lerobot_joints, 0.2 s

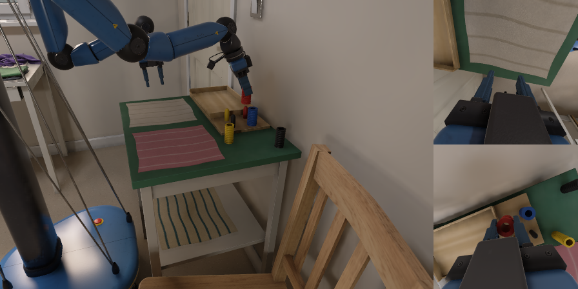R joints -16 36 63 -11 -80 28, 704 -74 923, 37 -8 -92, -21 -98 0, 34. L joints 1 -4 118 0 -109 -93, 415 223 890, 9 0 -100, -100 3 -9, 50. Torso joints 718. Base. Camera 259 -992 1251, 30 82 -48, 94 -33 1
{"right_j1.pos": -16.4, "right_j2.pos": 36.3, "right_j3.pos": 63.5, "right_j4.pos": -10.8, "right_j5.pos": -80.0, "right_j6.pos": 28.3, "right_grip.pos": 36, "left_j1.pos": 1.5, "left_j2.pos": -4.3, "left_j3.pos": 118.2, "left_j4.pos": 0.4, "left_j5.pos": -108.7, "left_j6.pos": -92.8, "left_grip.pos": 53, "t1.pos": 718.4, "forward.pos": 0.0, "left.pos": 0.0, "turn_left.pos": 0.0}

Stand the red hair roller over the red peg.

{"right_j1.pos": -16.4, "right_j2.pos": 36.2, "right_j3.pos": 61.7, "right_j4.pos": -10.8, "right_j5.pos": -78.2, "right_j6.pos": 28.5, "right_grip.pos": 1, "left_j1.pos": 1.5, "left_j2.pos": -4.3, "left_j3.pos": 118.2, "left_j4.pos": 0.4, "left_j5.pos": -108.7, "left_j6.pos": -92.8, "left_grip.pos": 53, "t1.pos": 718.4, "forward.pos": 0.1, "left.pos": 0.1, "turn_left.pos": 0.0}
